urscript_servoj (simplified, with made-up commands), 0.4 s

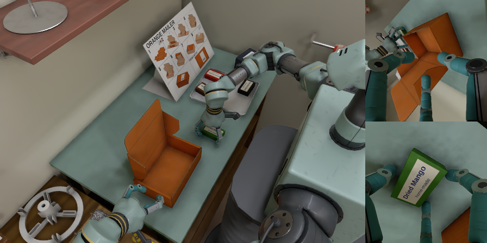R joints 62 47 -85 119 -146 104 132, 395 -211 19, 0 0 -100, 4 100 0, 82, tips 0 -60 146, 38 21 147, -38 22 147. L joints 41 67 -48 114 -85 71 102, 404 200 159, 3 -79 -61, -2 61 -79, 44, tips 0 30 146, 26 -15 147, -26 -15 146. Torso joints 408. Base. Camera 137 451 933, 33 -55 -76, -86 -51 -1
right: servoj([1.0888, 0.8279, -1.4829, 2.0852, -2.5562, 1.8093, 2.3050])
right: rq_move(109)
right: set_thumb([0.000, -0.060, 0.146])
right: set_index([0.038, 0.021, 0.147])
right: set_middle([-0.038, 0.022, 0.147])
left: servoj([0.7115, 1.1624, -0.8324, 1.9943, -1.4873, 1.2363, 1.7800])
left: rq_move(176)
left: set_thumb([0.000, 0.030, 0.146])
left: set_index([0.026, -0.015, 0.147])
left: set_middle([-0.026, -0.015, 0.146])
set_torso([0.408])
set_base([0.000, 0.000, 0.0000])

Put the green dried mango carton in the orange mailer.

right: rq_move(130)
right: set_thumb([0.000, -0.049, 0.147])
right: set_index([0.035, 0.020, 0.148])
right: set_middle([-0.035, 0.020, 0.148])
left: set_index([0.026, -0.015, 0.146])
left: set_middle([-0.027, -0.015, 0.147])
set_base([0.000, 0.000, -0.0002])
